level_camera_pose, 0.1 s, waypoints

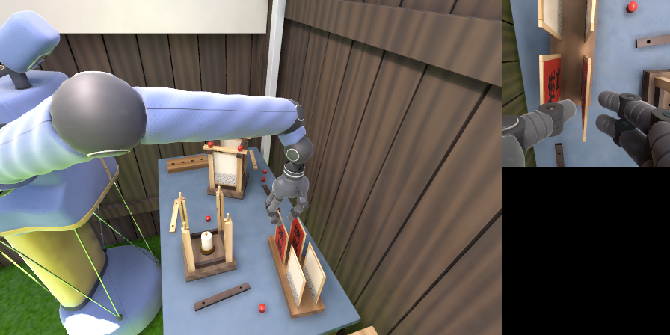R 140 623 570, -2 100 -1, -98 -2 -20, 24, tips 0 -23 176, 15 23 178, -15 22 178. Base. Camera 1626, 3 60 80, 100 -5 0
R535656393498600499402498480024t500500500i500500500m500500500 B500500500

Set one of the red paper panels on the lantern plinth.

R535659393499600499402499481019t500504499i500497500m500497500
